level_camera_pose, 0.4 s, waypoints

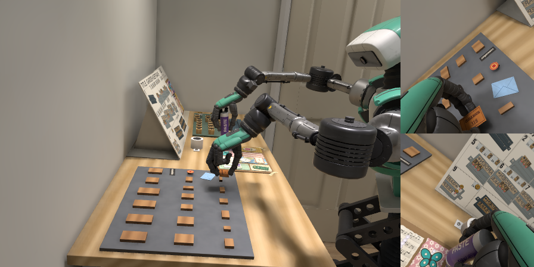R 112 342 1255, 4 100 -4, -100 4 2, 25, tips 15 25 125, 23 66 126, 6 64 126, -10 42 59, -21 40 53. L 91 379 919, -1 100 -2, 100 1 -1, 24, tips 15 -27 124, 24 -65 125, 7 -65 126, -10 -40 65, -22 -39 58. Base. Camera 440, 2 28 96, 100 -6 0
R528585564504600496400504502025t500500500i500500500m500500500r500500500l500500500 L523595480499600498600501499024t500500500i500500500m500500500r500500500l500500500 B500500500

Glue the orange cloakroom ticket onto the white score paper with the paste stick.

R528583584504600497400504509009t501508498i500496499m500498499r500499503l500499502 L525595500499600498600501499021t500498500i500501499m500501500
